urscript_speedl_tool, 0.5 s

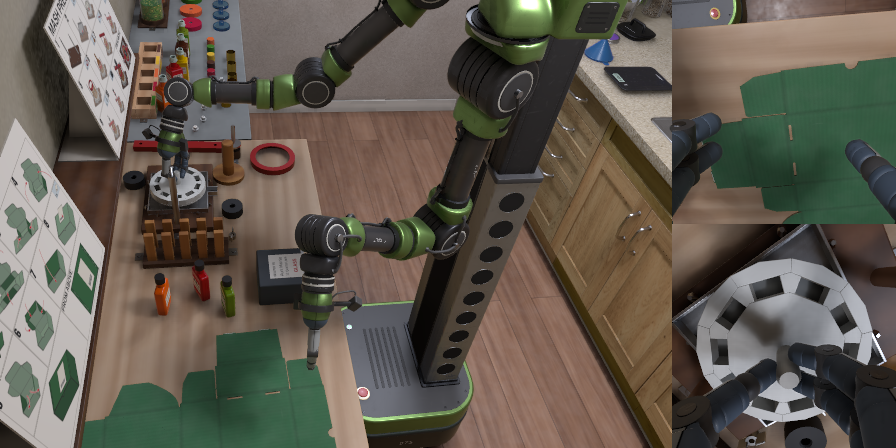R -344 1073 1263, 1 100 4, 32 -4 95, 6, tips 0 -12 145, 12 12 146, -12 10 147. L 41 987 688, 0 100 0, -1 0 -100, 90, tips 0 54 145, 12 -53 147, -12 -53 147. Base. Camera 1170, 6 69 72, 100 -9 0

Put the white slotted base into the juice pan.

speedl(in_tool([0.001, -0.001, 0.028, 0.01, -0.01, 0.00]), a=5) # right
rq_move(255) # right
set_thumb([0.000, 0.000, 0.000]) # right
set_index([0.000, 0.000, 0.000]) # right
set_middle([0.000, 0.000, 0.000]) # right
speedl(in_tool([0.000, 0.000, 0.000, 0.00, 0.00, 0.00]), a=5) # left
rq_move(73) # left
set_thumb([0.000, 0.000, 0.000]) # left
set_index([0.000, 0.000, 0.000]) # left
set_middle([0.000, 0.000, 0.000]) # left
set_base([0.000, 0.000, 0.000])
